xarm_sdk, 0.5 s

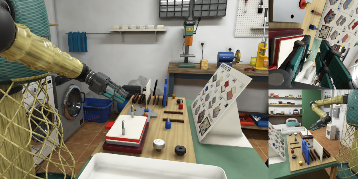R 624 -150 1007, 87 -6 -48, 48 -3 88, 22. Base. Camera 793 -949 1266, -14 95 -27, 99 14 0
arm.set_servo_cartesian([623.5, -149.7, 1006.5, 118.8, 0.0, 86.3])
arm.set_gripper_position(168)
base.move(0.0, 0.0, 0.0)

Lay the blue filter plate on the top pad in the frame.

arm.set_servo_cartesian([680.1, -31.6, 1045.4, 141.5, -0.1, 86.5])
arm.set_gripper_position(237)
